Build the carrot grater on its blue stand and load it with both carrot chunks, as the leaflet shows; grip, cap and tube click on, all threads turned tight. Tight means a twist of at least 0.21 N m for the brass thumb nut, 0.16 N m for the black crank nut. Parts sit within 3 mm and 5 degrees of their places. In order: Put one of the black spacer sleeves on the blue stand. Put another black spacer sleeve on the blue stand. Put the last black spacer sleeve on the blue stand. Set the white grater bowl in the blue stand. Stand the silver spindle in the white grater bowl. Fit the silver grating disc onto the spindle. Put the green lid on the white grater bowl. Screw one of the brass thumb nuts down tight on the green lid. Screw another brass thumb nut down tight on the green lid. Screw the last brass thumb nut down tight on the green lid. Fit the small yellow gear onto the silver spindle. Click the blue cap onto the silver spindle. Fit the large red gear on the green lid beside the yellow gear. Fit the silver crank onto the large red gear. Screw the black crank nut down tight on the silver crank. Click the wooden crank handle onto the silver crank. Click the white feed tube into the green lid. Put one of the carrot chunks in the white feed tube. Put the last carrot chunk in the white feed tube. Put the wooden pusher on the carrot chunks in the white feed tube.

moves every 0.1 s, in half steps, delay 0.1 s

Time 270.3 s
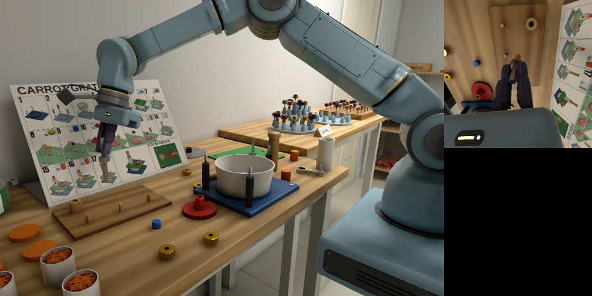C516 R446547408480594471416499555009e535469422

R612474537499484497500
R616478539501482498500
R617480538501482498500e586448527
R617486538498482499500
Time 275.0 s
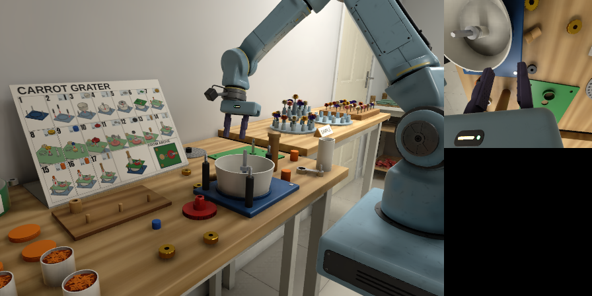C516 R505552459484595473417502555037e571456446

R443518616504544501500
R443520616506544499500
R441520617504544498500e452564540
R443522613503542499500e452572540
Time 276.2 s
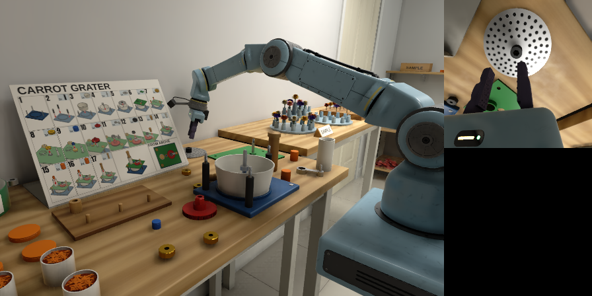C516 R476570521474597496484500599037e543505465

hold
R500498500
hold
hold
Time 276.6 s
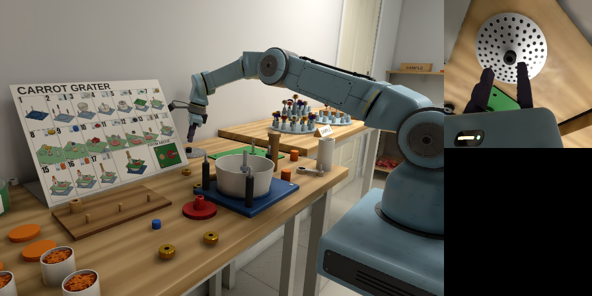C516 R475571522474596496485500599037e543506465

R499526497
R501550496500502500500
R496554495
R493538496
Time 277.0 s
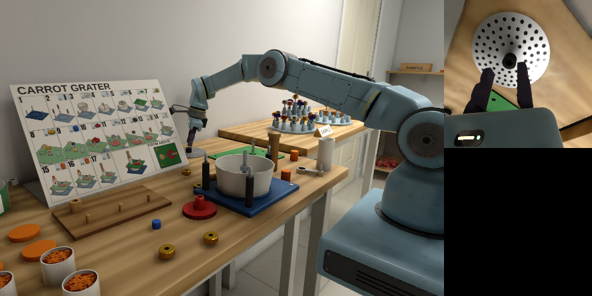C516 R475578522474596496486500599037e542509465

R495520497
hold
hold
R500500500500500500476
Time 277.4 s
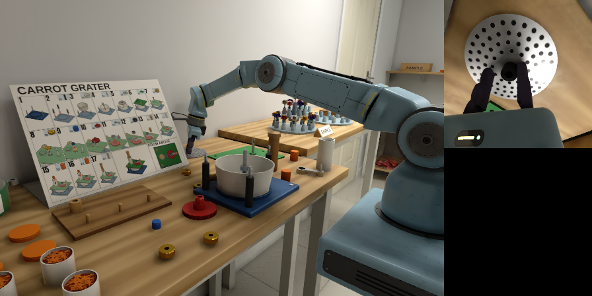C516 R475582521474596496486500599037e542510465

hold
hold
hold
hold
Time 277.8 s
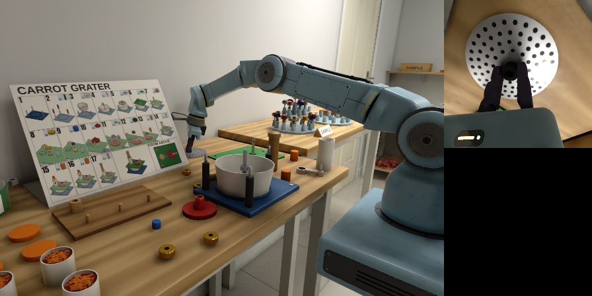C516 R475582521474596496486500599021e542510465

hold
hold
hold
R512482489500496500490e515466503
R526464476500490500500e529432500
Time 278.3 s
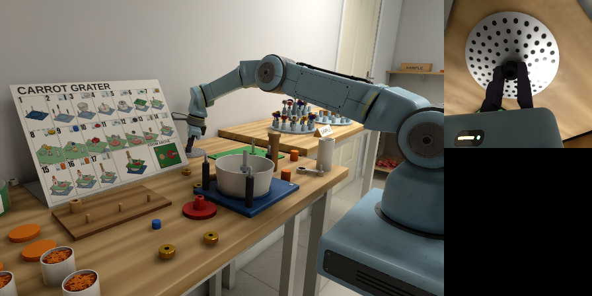C516 R475582521474596496485500599019e543508466

R543452461500484500500e539408495
R554460449498480499500e548404489
R564458437498476499500e556400485
R570452424498472499500
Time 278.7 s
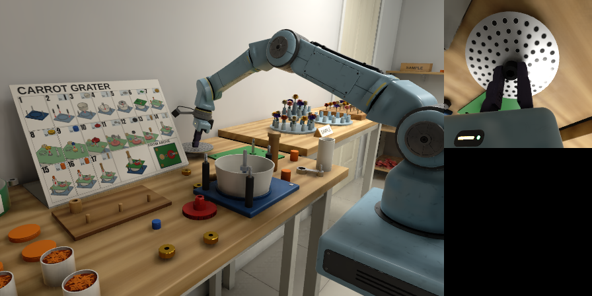C516 R484573511475596493473499596019e553487463

R572446411498468499500
R570444403498466499500
R567446401498466499500
R559448398498466499500e557424454
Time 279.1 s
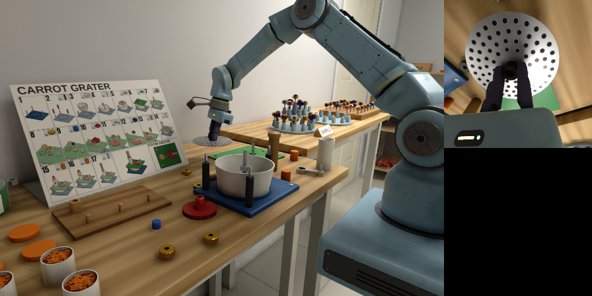C516 R499561492477597488451499587019e566466455

R555450390498464499500e555430450
R548456385498464499500
R541462383498464499500
R533470380500464500500
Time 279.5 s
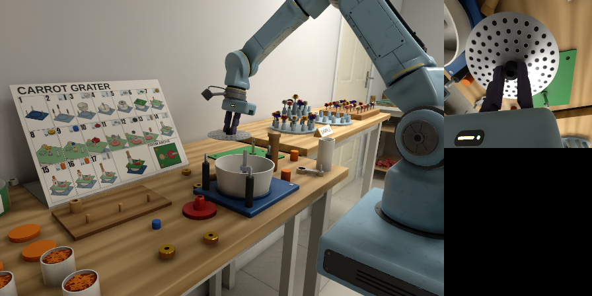C516 R510551467481597482429499571019e577451442

R527478378500464500500
R520490378498464499500
R514500389498468499500
R508508414498476499500e499490480
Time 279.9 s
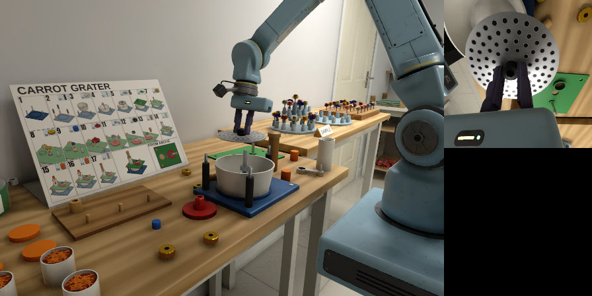C516 R516548441487597478413499550019e580444430

R502508443498484499500
R500504476
hold
hold
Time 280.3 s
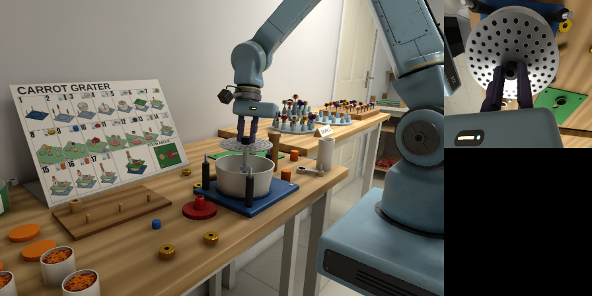C516 R516549431490597476409500541019e579444430

hold
R498502499502494501500
R498506499502488501500
R498506499500484500500
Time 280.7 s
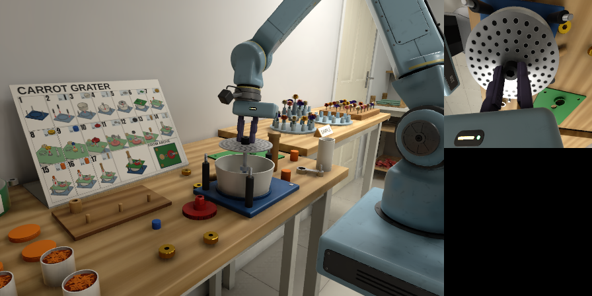C516 R516550431490597477407499537019e578444430

R498506499499484502500
R498506499499486502500
R500506500500486500500
R498506499502486501500
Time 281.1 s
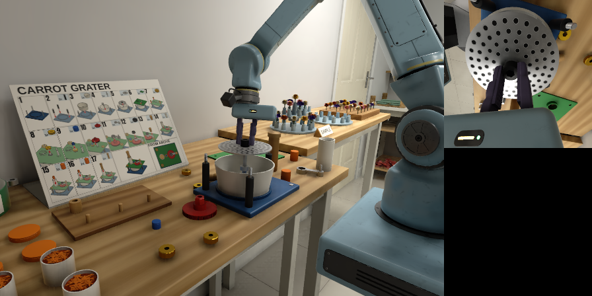C516 R516551431492597475403499526019e577446433

R499506497502488501500
R499510497500492500500
R500514500
hold
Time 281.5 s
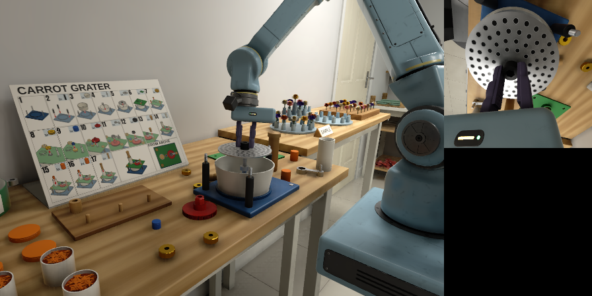C516 R515553430493597475402498520019e576447434

R500502500
hold
R500500500
R500504500
R500524500500498500500
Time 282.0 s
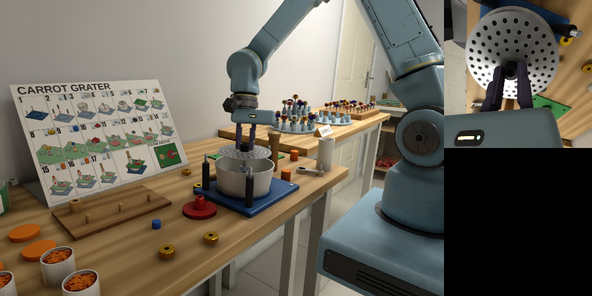C516 R515554430493597475402498520019e576447434

R501544498501498498500
R502542501
R500532500500500500513
R500518500
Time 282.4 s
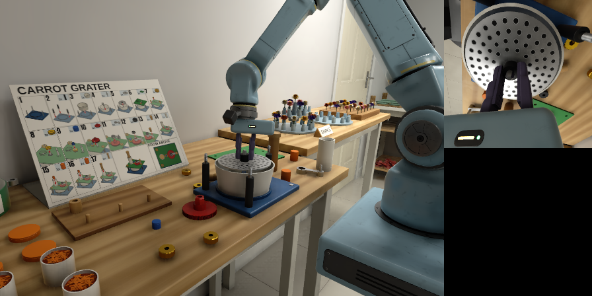C516 R515562430494597475402499519019e571451438

R500506500
hold
hold
hold
